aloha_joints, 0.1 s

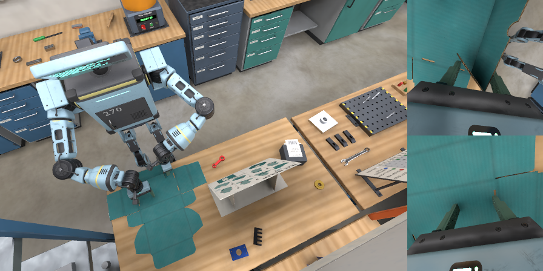R joints 73 19 -83 83 51 -78 65, 516 -67 17, 26 1 -97, 2 -100 0, 76. L joints 89 31 -101 104 78 -70 -12, 409 94 53, 1 -12 -99, -100 -6 0, 64. Torso joints 508. Base. Camera 885 180 1151, -47 16 -87, 39 92 -4
[1.552, 0.546, -1.760, 1.821, 1.359, -1.215, -0.201, 0.58, 1.272, 0.325, -1.443, 1.448, 0.897, -1.368, 1.128, 0.69, 0.508, 0.000, 0.000, 0.000]

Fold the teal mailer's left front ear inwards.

[1.554, 0.546, -1.759, 1.819, 1.361, -1.217, -0.204, 0.58, 1.263, 0.329, -1.446, 1.440, 0.898, -1.350, 1.119, 0.69, 0.507, 0.000, 0.000, 0.000]
